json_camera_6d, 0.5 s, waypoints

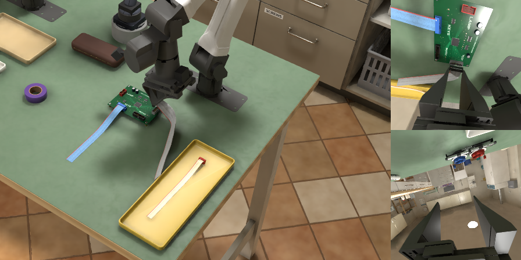R -619 -289 1615, -45 80 -40, 89 33 -33, 75. L -93 -78 1583, 7 75 66, 54 -58 61, 29. Camera 1148, 8 -69 -72
{"right": {"position": [-0.619, -0.289, 1.615], "rotation": [0.129, 0.501, 0.856, 0.885, 0.331, -0.327], "gripper": 0.075}, "left": {"position": [-0.093, -0.078, 1.583], "rotation": [-0.840, -0.310, 0.445, 0.538, -0.584, 0.608], "gripper": 0.029}}

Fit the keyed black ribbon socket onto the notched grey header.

{"right": {"position": [-0.619, -0.289, 1.615], "rotation": [0.129, 0.501, 0.856, 0.885, 0.331, -0.327], "gripper": 0.075}, "left": {"position": [-0.093, -0.075, 1.587], "rotation": [-0.840, -0.310, 0.445, 0.538, -0.584, 0.608], "gripper": 0.019}}
